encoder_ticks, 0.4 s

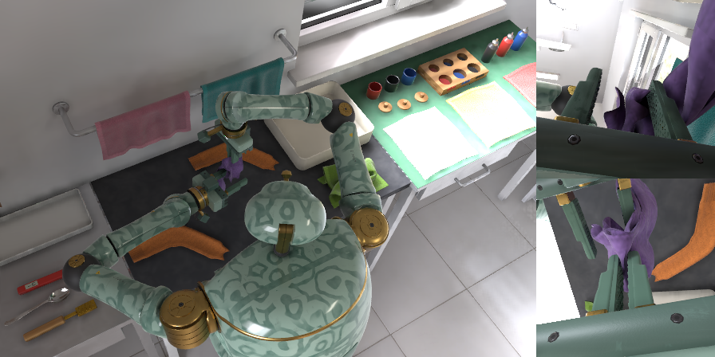R joints 119 22 -81 96 153 -129 23, 474 -69 275, 0 0 -100, 99 17 0, 7. L joints 85 38 -91 118 110 1 142, 454 -73 204, 17 -98 -5, 99 17 -1, 48. Torso joints 243. Base. Camera -289 329 1451, 46 -32 -83, -49 -87 6
3397,2303,1124,3136,3793,580,2309,7,3011,2480,1016,3393,3302,2058,3669,48,243,0,0,2048

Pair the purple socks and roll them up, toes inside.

3384,2306,1125,3143,3778,586,2306,7,3011,2480,1016,3393,3302,2058,3669,49,243,0,0,2048
